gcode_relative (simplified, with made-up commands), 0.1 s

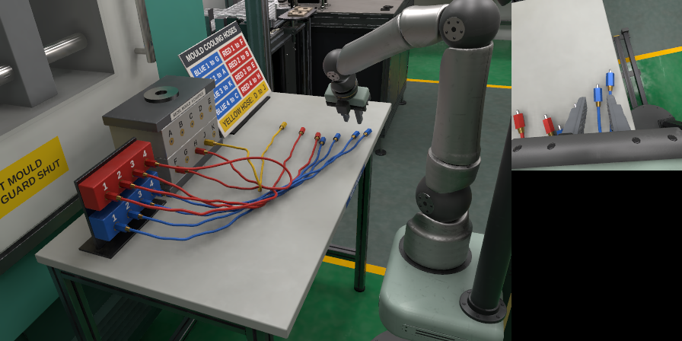R 306 -274 72, -7 -50 -87, -99 14 0, 29. Base. Camera 47 943 664, 37 -77 -52, -92 -39 -8

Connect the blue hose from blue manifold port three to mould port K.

G91 G1 X-0.6 Y-6.2 Z-11.4 A0.0 B0.0 C-1.1 S25.7
